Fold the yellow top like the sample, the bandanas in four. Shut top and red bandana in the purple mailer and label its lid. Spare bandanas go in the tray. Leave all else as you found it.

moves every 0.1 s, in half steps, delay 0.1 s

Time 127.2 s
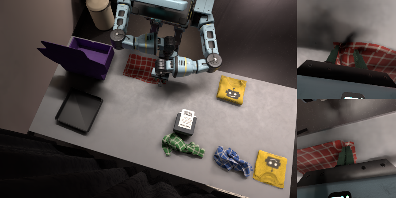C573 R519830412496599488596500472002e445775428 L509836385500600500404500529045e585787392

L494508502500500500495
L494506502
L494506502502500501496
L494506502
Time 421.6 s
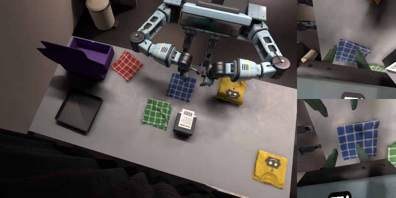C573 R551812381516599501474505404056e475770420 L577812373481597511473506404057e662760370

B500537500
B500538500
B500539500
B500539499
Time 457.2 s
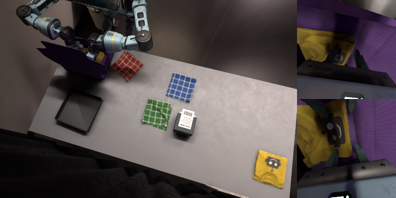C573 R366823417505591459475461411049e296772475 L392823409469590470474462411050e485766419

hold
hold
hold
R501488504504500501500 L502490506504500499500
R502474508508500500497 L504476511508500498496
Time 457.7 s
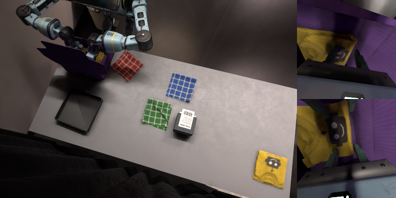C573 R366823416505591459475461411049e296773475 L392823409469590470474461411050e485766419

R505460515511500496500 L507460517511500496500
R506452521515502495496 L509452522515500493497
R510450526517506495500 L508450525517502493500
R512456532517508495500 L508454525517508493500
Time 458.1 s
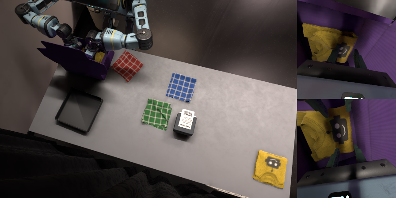C573 R367815419507594466473469409043e296768475 L393815413472593477474469409043e485763420

R515462535515516493500 L511460524514516491500
R519464536512524492497 L515464523512524490497
R526468538510526493500 L519470519510526491500
R529472541510526493500 L520472517510526493500
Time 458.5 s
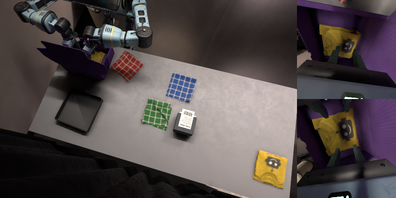C573 R371806427508597476461481410040e298764474 L396806418476597490462481410040e485759421

R531480541510526493500 L519478515510526493500e503492503
R533484538508524493500e513482494 L519484513510524491500e503490503
R526490532506518494500e511482496 L517490507508518491500
R519494521505512494497 L512494505505512496497
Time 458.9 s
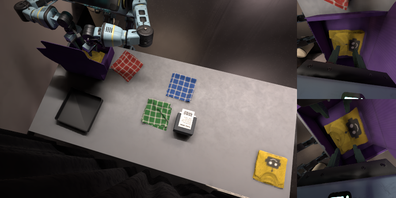C573 R377801435510598481444489418040e301760473 L400801421481598501444490417040e486757421

R510500512503506497500
hold
hold
hold
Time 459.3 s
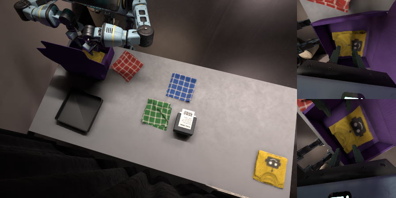C573 R380800438511598482439492421037e302759473 L401800422483598504440493420037e486758421

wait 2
B500501500
B500504500
B500508500
B500512501
B499517501
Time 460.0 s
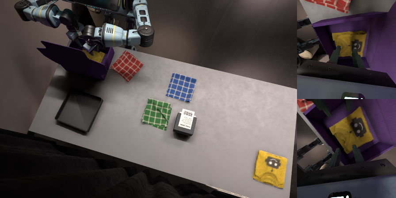C573 R381800438511598482439493421037e303759472 L403800421483598504440493420037e488758421

B499521501
B499524502
B500527502
B500530502
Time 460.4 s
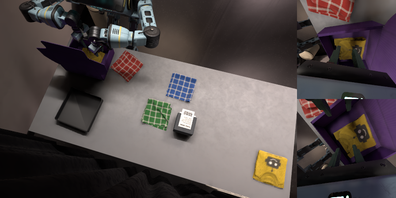C573 R390800436511598482440492421037e312759469 L412800419483598504440493420037e497758419

B499533502
B499535502
B499537502
B499538502
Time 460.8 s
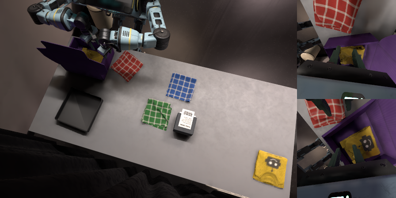C573 R404800432511598482440492420037e326759465 L426800415483598504441493420037e511758416

L500500500 B499538502
R500500500 B499538502
B499537502
B499536502
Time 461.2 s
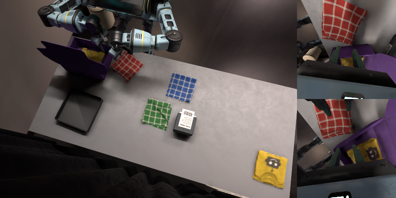C573 R421800427511598482441492420037e342759460 L442800411483598504441493419037e528758412

B499535502
B499534502
B500531502
B500528502
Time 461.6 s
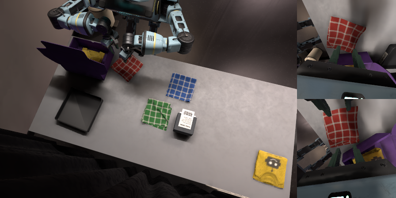C573 R436800423511598483441492420037e357759456 L458800407483598504442493419037e543757408

B499525502
B499522501
B500518501
B500514501
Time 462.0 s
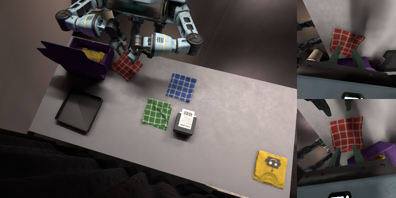C573 R448800420511598483441492419037e369759452 L470800404483598504442493419037e555757406

B500510501
hold
hold
hold
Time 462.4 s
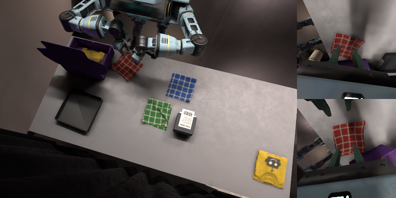C573 R453800419511598483442492419037e373759451 L474800403483598504443493418037e559758405

hold
hold
hold
hold
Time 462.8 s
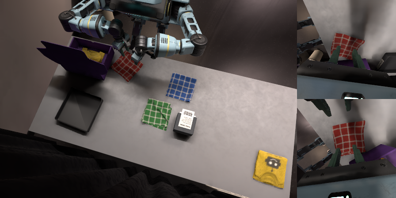C573 R452800419511598483442492419037e373759451 L474800403483598504443493418037e559757405

hold
R504500501500504500500 L499500496500504500500
R507500502500510500500 L497500490500510500500
R511502501500516500500 L494502487499516498500
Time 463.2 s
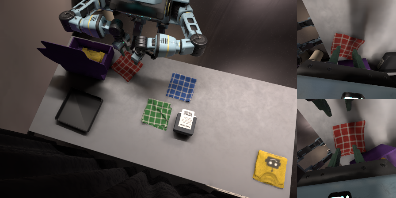C573 R453800419511598482440493420037e373759451 L474800403483598504441493420037e559758405

R515504500501520502500 L493504483499520498500
R517504502501526502500 L490504478499526498500
R519504501499532502500 L489506474501532498500
R521508500498534501500 L489508474501534498500
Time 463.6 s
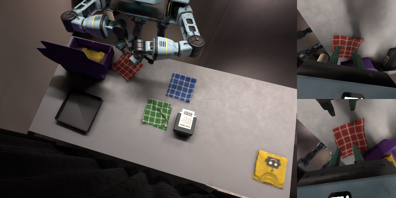C573 R456801419507598481427492432037e377757449 L472801398486599507428494431037e556759404

R521510500500534500500 L487510477499534498500
R521510500501532502500 L488510478499532498500e476506496
R518510499499532502500 L488510480499532498500e474502497
R518512499499534502500 L490512480499534498500e474506497
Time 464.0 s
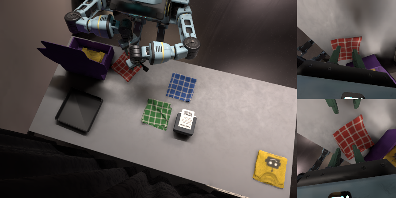C573 R460803419501598480413491452037e383755446 L470803393490599511413496451037e550762403

R518512497500534500500 L489514482499534498500e474508497
R518514497500534500500 L490514486499534498500
R515512496499534502500 L489512489499534498500
R515516496501534502500 L489516491499532498500
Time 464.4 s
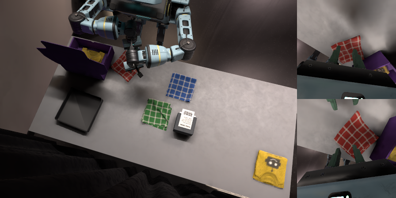C573 R464806419495598480403490477037e390753443 L467806390494599513403498475037e544763402

R515516496500532500500 L492516492500532500500
R513518494498532501500 L490516494501534502500
R513518494498534501500 L489516497501534504500
R513518494498534501500e525498493 L487520499501534504500
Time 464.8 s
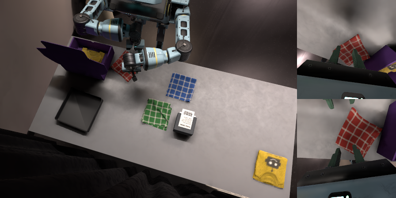C573 R467810418489598481401489501037e396753441 L465809388498599514400498501037e540766401

R512522492498532501500e523500494 L487522499501532504500
R511524489498532501500e525502493 L485524500503532503500
R509526489498532501500 L484526500503534503500
R509526489498532501500 L482528503501534504500e482510501
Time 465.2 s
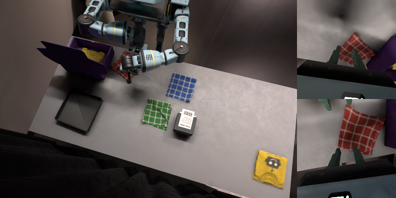C573 R470814416484597483404489526037e402754439 L462814388499599517403495525037e536769401

R509528487498532501500 L482528503501534504500
R508528485498532501500 L482528503501532504500
R506530486498532501500 L483530505501530504500
R505526488499528498500 L485526504501528504500
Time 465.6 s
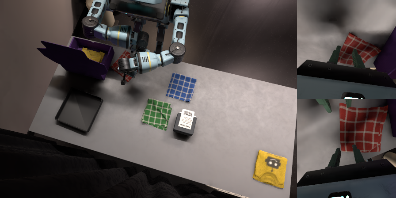C573 R472820413480597486413489549037e408756437 L458821389501598518413492549037e531772401

R504522491499522498500 L485522504503524503500
R502518491498516501500 L488516503501518504500
R502512493498512501500 L492512502501512502500
hold
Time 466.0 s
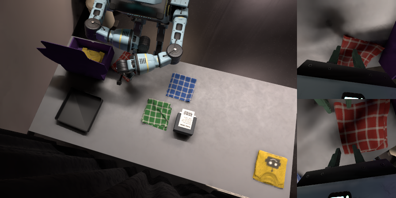C573 R472825411478597489422490562037e410759436 L455825389502598518422490562037e528776402

hold
R500500500500500500500
hold
R500502500 L500502500
R500506500 L500506500
R500512500500500500503 L502514499500500500503
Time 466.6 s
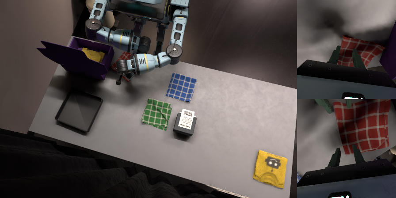C573 R472825411478597489423490563037e411760436 L455825390502598519423490563037e527776402

R500518500 L504520499
R500524500 L503524497
R500526500 L503526497
R500524500 L501526498e502506499
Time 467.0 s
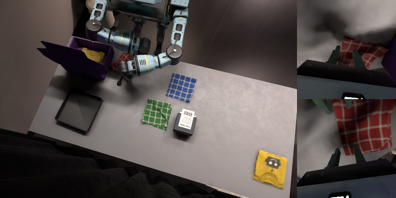C573 R472829411478597489423490563040e411762436 L456829389502598519423490563040e528778402

R500520500 L502522499
R500514500 L501516498
R500508500
L500502500
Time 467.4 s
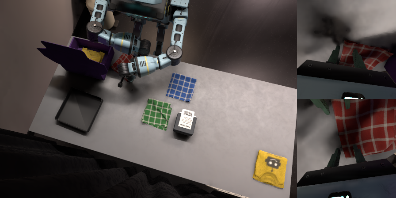C573 R472834411478597489423490563040e411764435 L456834389502598519423490563040e528780402

hold
hold
hold
R500504500 L500506500
R498508499 L501510502
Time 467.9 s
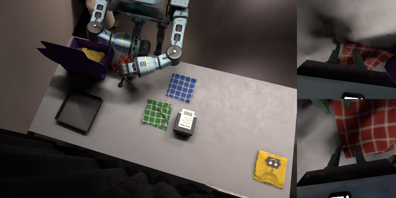C573 R472834411478597489423490563040e411765435 L456834389502598519423490563040e528780402

R498510499 L501512502
R498510499 L501512502
hold
L501510502
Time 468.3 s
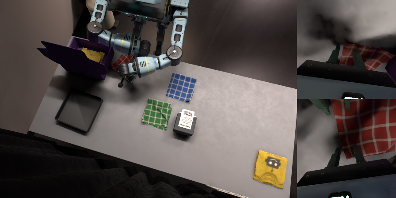C573 R472835410478597489423490563040e411765435 L456836389502598518423490563040e528781402

R498506501 L501508502
R498506501502500501497 L501508502502500501497
R496506501 L499506502
R495506504501500502496 L493506506502500501496
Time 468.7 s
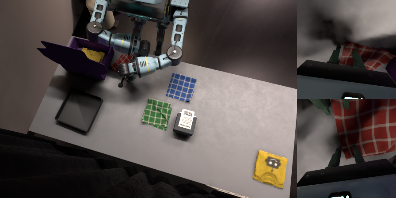C573 R472835410478597489423490563037e411765435 L457836389502598518423490563038e529781402

R493504504 L494506508
R493504506501500502496 L492506508502500499495
R491506506
R491504506502500501494 L492504508502500501494
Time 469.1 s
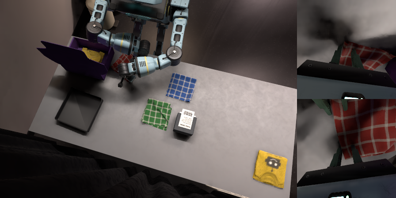C573 R472835411478597488423490563030e410765435 L456836390503598518423491563030e528781402

R491504506 L492504508
R493504504501500502495 L493504506501502502495
R493506504501500502500 L493506506
R493504504501500502496 L493504506502500501495
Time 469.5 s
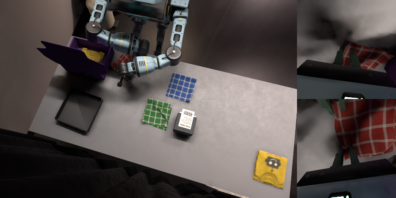C573 R471835412478597488423490563019e409765435 L455836391502598518423490563020e527781402

R493504504 L491504507
R493504504502500499494 L493506506500500500496
R493504504 L493506506
R493504504500500500494 L495504504500500500494
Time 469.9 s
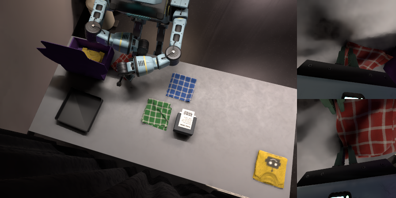C573 R469835412478597489423490563012e409765435 L454836391502598518423490563011e527781402

R495504504501500502494 L495504504502500499494
R495506504 L497506503
hold
R498504501
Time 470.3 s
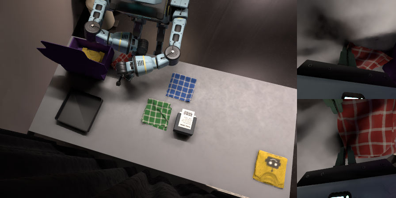C573 R469835413478597489423489563008e408765436 L453836392502598518423490563003e526782402

hold
hold
hold
L500506500500500500500
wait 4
R500500500 L502498499
R500490500 L502490499
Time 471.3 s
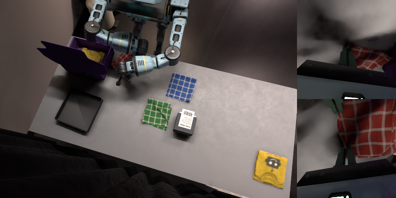C573 R469835413477597489423489563008e408765436 L453836392502598518423490563003e526782402

R501480502 L499478498
R501468502 L498468501
R499458504500500500495 L497458503
R497452505 L495450505
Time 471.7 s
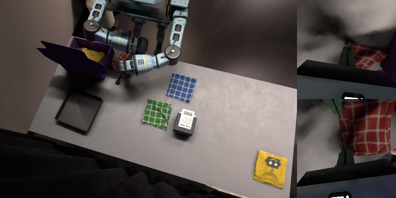C573 R468830413477597489423489563003e407762436 L453831392502598518423490563002e526780402

R495446505 L495446505
R493446506500498500500 L497446503e492468502
R493446506500494500500 L497448503500494500500e499466502
R493448506500490500500 L499448502500488500500
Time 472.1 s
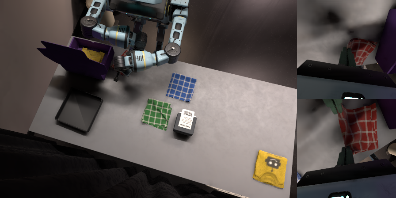C573 R467818415478597489422489562002e405756438 L452819393502598518422490562002e525774402

R493448506500486500500 L502448501500486500500
R493446504500486500500 L502446499500486500500
R493446504500486500500 L502446499500486500500
R493448504500486500500 L502448499500486500500
